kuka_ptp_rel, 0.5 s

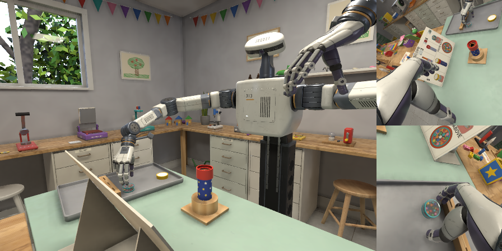R joints 81 52 -100 69 115 -41 -40, 653 -326 53, 0 0 -100, 72 69 0, 69, tips 15 5 124, 24 89 125, 6 89 125, -10 40 66, -22 39 59. L joints 89 66 -50 98 105 -92 -12, 499 322 403, 0 0 -100, -66 75 0, 96, tips 15 12 123, 21 -106 124, 4 -106 125, -13 -107 122, -28 -104 102. Torso joints 665. Base. Camera 1016 450 389, -68 -72 -14, -73 69 -2

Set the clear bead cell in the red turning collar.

R: PTP_REL {A1 -0.13, A2 -1.18, A3 0.40, A4 -1.18, A5 0.10, A6 -1.03, A7 -1.22}
R: GRIP(68.9)
L: PTP_REL {A1 -0.06, A2 0.01, A3 -0.02, A4 -0.07, A5 -0.01, A6 0.04, A7 -0.09}
